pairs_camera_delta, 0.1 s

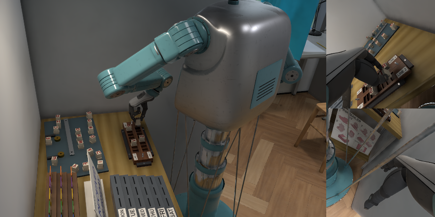R 220 49 1598, 8 85 52, -99 2 12, 96, tips 15 -12 123, 21 106 124, 4 106 125. L -114 46 1408, -4 89 45, 96 -10 26, 6, tips 15 -32 124, 15 -61 125, 7 -45 62. Base. Camera 869, 7 -85 -53

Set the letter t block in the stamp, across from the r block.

R: position x=+0 y=+0 z=+0 | L: position x=-1 y=+12 z=+7 rotation rx=-0.5 ry=+0.2 rz=+0.7 grip=-6 thumb thumb_x=+1 thumb_y=-14 thumb_z=-4 index index_x=+2 index_y=+14 index_z=-5 middle middle_x=+0 middle_y=+0 middle_z=+1 | base forward=+0 left=+0 turn_left=+0.0
